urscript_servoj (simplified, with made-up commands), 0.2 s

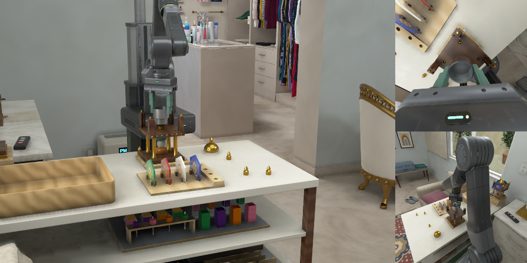R joints 13 30 96 0 54 37, 470 -161 189, 0 0 -100, -77 -64 0, 55. Torso joints 489. Base. Camera 2105 -822 564, -87 43 -25, 44 90 0
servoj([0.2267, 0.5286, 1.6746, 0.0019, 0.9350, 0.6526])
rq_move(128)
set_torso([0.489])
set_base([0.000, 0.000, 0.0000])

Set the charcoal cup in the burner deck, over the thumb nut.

servoj([0.2277, 0.5401, 1.6808, 0.0020, 0.9174, 0.6515])
rq_move(151)
set_base([0.000, 0.000, 0.0001])
